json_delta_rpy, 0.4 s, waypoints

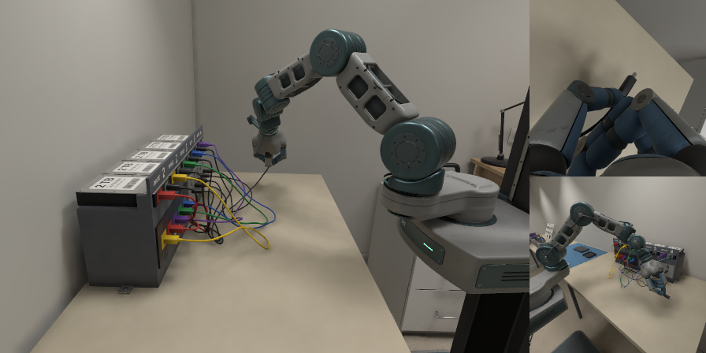R 455 -449 104, -11 -58 -81, -98 19 0, 0, tips 0 -5 154, -23 0 96, 0 9 155, 16 0 125. Base. Camera 574 665 434, -9 -94 -33, -100 8 3

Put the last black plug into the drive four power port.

{"arm": {"position": {"x": 11.1, "y": 5.5, "z": 27.8}, "rotation": {"roll": -1.1, "pitch": -0.2, "yaw": 17.6}, "thumb": {"thumb_x": 0.0, "thumb_y": 13.4, "thumb_z": -8.3}, "index": {"index_x": -1.0, "index_y": 0.0, "index_z": 2.8}, "middle": {"middle_x": 0.0, "middle_y": -16.3, "middle_z": -10.5}, "ring": {"ring_x": 3.9, "ring_y": 0.0, "ring_z": -4.8}}, "base": {"forward": 0.1, "left": 0.0, "turn_left": 0.0}}
